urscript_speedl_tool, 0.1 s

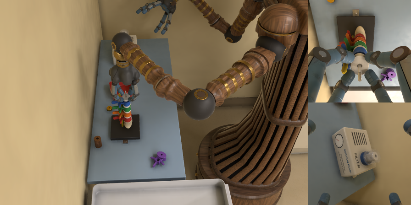R -23 1129 1794, -70 50 -51, -65 -15 74, 195, tips 0 -110 179, 109 0 179, 0 109 179, -109 0 179. L -131 1105 1149, -1 100 -1, 68 2 73, 34, tips 0 27 178, 27 1 177, 0 -26 178, -27 1 178. Base. Camera 1328, 0 71 71, 100 0 0

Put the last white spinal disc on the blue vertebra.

speedl(in_tool([0.000, 0.000, 0.000, 0.00, 0.00, 0.00]), a=5) # right
rq_move(0) # right
set_thumb([0.000, 0.000, 0.000]) # right
set_index([0.000, 0.000, 0.000]) # right
set_middle([0.000, 0.000, 0.000]) # right
set_ring([0.000, 0.000, 0.000]) # right
speedl(in_tool([-0.003, 0.002, 0.017, 0.00, 0.00, 0.00]), a=5) # left
rq_move(230) # left
set_thumb([0.000, 0.018, 0.011]) # left
set_index([0.029, -0.003, 0.015]) # left
set_middle([0.004, -0.044, 0.025]) # left
set_ring([-0.031, 0.002, 0.016]) # left
set_base([0.000, 0.000, 0.00])
